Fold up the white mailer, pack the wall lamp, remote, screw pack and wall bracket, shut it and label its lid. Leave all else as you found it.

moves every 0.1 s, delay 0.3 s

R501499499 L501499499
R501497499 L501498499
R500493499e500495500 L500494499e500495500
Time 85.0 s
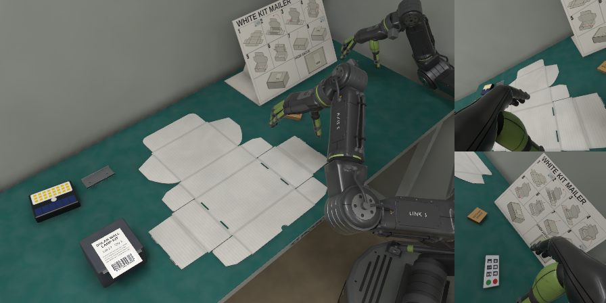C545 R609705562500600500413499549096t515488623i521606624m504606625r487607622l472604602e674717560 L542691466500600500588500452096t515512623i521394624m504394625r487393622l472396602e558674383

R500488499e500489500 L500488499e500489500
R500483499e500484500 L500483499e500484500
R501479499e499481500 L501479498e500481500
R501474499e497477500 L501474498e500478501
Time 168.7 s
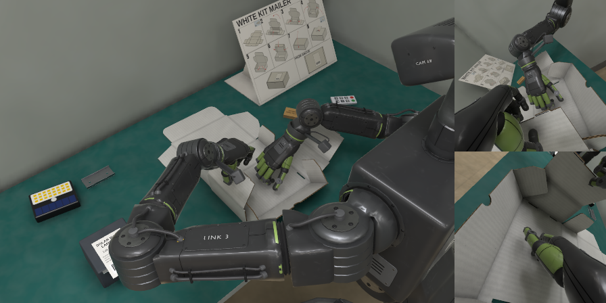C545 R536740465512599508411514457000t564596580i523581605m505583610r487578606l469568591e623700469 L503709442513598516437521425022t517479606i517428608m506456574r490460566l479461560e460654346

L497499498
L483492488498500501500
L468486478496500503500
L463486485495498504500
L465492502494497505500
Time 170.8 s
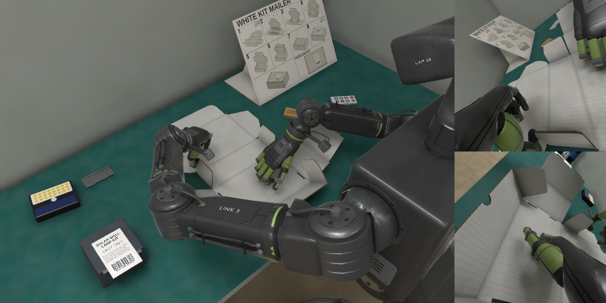C545 R536740465512599507411514457000t564596580i523581605m505583610r487578606l469568591e623700469 L477730476504599517454516413021t515478606i517428608m506456574r490460566l479461560e470666376

L526497468508506502500t506504501e493499467
L525503468508506502500e496503468
L524511469509506501500t507504502e499509469
L522516472509505501500t506504502
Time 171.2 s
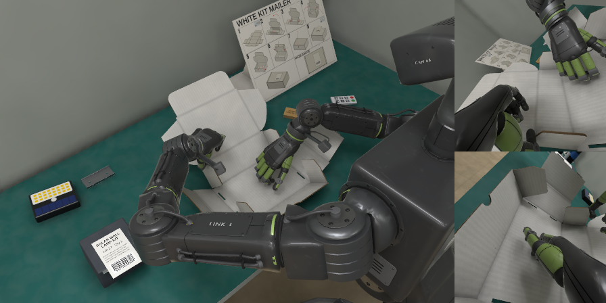C545 R536740465512599507411514457000t564596580i523581605m505583610r487578606l469568591e624700469 L485721466501596529446525420020t513477605i517428608m506456574r490460566l479461560e463663361

L513514482505503500500
Rm499516506 L505509493t504504502
Lt504504502l500500499
Rm500515506
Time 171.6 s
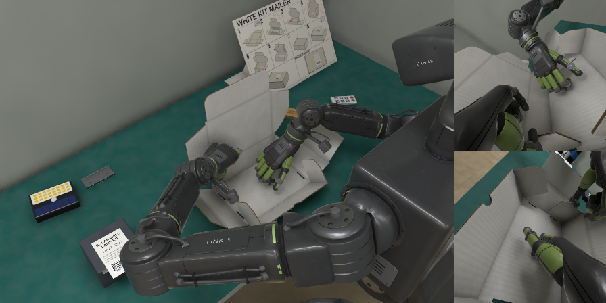C545 R536740465512599508411514457000t564596580i523581605m504584610r487578606l469568591e623700469 L495723454500591542438533429021t517478605i517428608m506456574r490460566l479461560e462664348

R502506499 Lt503505503
R503488499 Ll500501500
R503468499
R503452501m500502500
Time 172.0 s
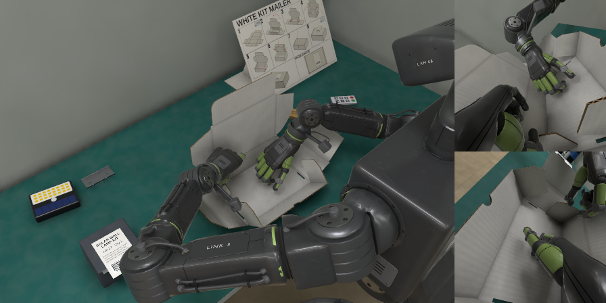C545 R536740465512599508411514457000t564596580i523581605m504584610r487578606l469568591e623700469 L496723452500590544437534430021t517478606i517428608m506456574r490460566l479461559e462665346

R507448501500499499500m501489496
R518454504499496500500m501487496
R529462507499494500500 Lt502506503
R539471506499493501500m500496498 Lt501506503
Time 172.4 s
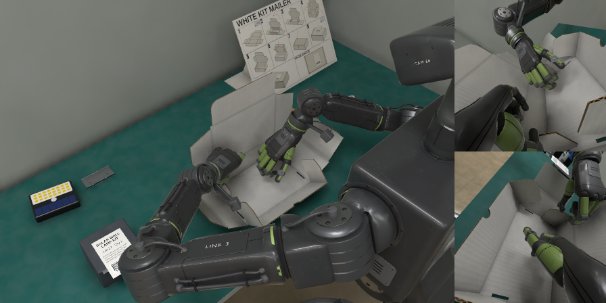C545 R538728465515599508411517457000t564596580i523581605m504598616r487578606l469568591e622696473 L496723452500590543437534430021t518478606i517428608m506456574r490460566l479461559e462665346

R545480502498493501500 Ll500499500
R546490490498495501500 Lt501506503
R544499479
R542506473 Lt501507503l500500501
